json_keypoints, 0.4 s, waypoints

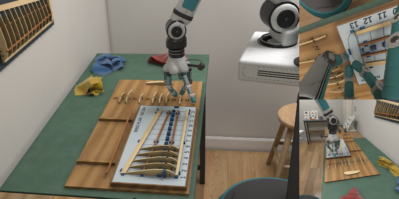R 395 191 92, -2 3 -100, 86 51 -1, 12, tips 0 -14 147, 109 -35 133, 8 12 146, -8 11 146, -112 -36 130. Base. Camera -86 1622 840, 34 -82 -46, -93 -36 -5
{"arm": {"points": [398.0, 187.6, 212.2, 381.6, 182.6, 92.3, 409.0, 198.7, 92.2], "thumb": [0.0, -13.6, 146.9], "index": [108.6, -35.0, 133.1], "middle": [8.0, 11.7, 146.5], "ring": [-8.3, 11.0, 146.3], "little": [-111.9, -36.3, 130.1]}, "base": [0.0, 0.0, 0.000]}

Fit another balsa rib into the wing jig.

{"arm": {"points": [411.7, 118.4, 199.1, 394.8, 118.8, 79.2, 426.3, 126.6, 79.2], "index": [112.4, -36.2, 129.3], "middle": [7.8, 11.6, 146.5], "ring": [-8.3, 11.2, 146.2], "little": [-112.9, -36.2, 129.1]}, "base": [-0.1, 0.0, 0.000]}
